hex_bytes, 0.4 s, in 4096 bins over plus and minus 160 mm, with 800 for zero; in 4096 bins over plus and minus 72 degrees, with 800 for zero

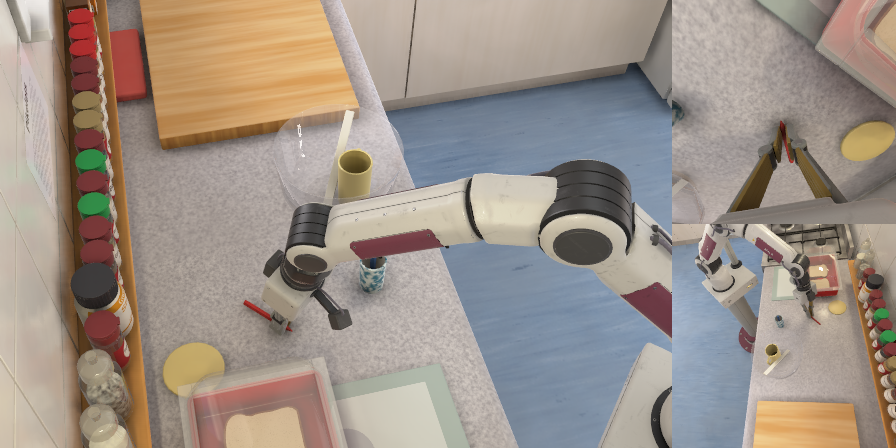R -70 1098 672, -20 97 14, -57 0 -82, 9. Camera 1117, 1 78 62, 100 -1 0

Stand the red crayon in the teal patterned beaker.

7AE7975497597B3980F58
